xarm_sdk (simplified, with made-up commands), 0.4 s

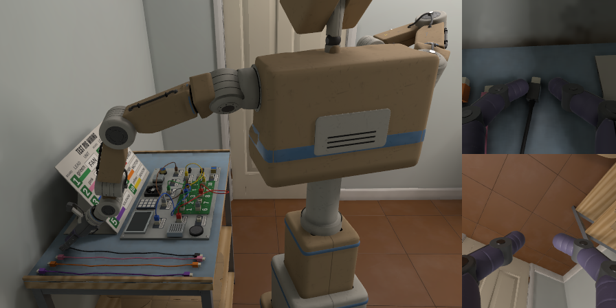R 322 -253 231, 17 4 -98, -26 97 0, 26, tips 0 -21 146, 0 21 147. L 165 809 22, 19 74 -64, 97 -25 -1, 18, tips 0 17 146, 0 -17 147. Base. Camera -842 430 772, 88 -16 -45, -20 -98 -5
right.set_servo_cartesian([321.6, -253.4, 231.3, -179.7, 10.1, -164.9])
right.set_gripper_position(173)
right.move_thumb(0.0, -21.4, 146.2)
right.move_index(0.0, 20.9, 146.5)
left.set_servo_cartesian([165.0, 808.6, 21.5, -179.4, -49.9, 75.0])
left.set_gripper_position(121)
left.move_thumb(0.0, 17.1, 145.9)
left.move_index(0.0, -17.5, 146.7)
base.move(0.0, 0.0, 0.0)

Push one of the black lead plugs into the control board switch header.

right.set_servo_cartesian([321.5, -253.3, 231.3, -179.7, 10.1, -165.0])
right.set_gripper_position(174)
right.move_thumb(0.0, -22.0, 146.2)
right.move_index(0.0, 21.8, 146.6)
left.set_servo_cartesian([146.7, 810.1, 39.4, -179.4, -49.8, 75.0])
left.set_gripper_position(120)
left.move_thumb(0.0, 17.3, 145.9)
left.move_index(0.0, -17.1, 146.7)
